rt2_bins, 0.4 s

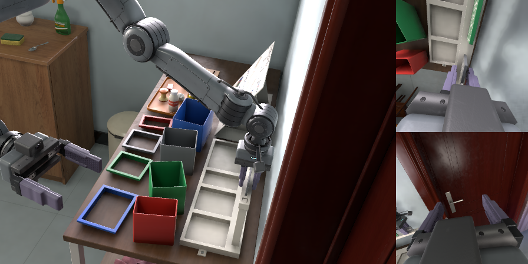R 438 -246 1286, 100 0 -4, 0 -100 0, 94. L 625 222 998, -1 0 -100, 98 22 -1, 26. Base. Camera 815 -651 1797, -30 75 -59, 90 44 9

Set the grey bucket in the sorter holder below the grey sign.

0 128 128 128 128 128 128 0 128 129 158 128 128 128 185 128 128 128
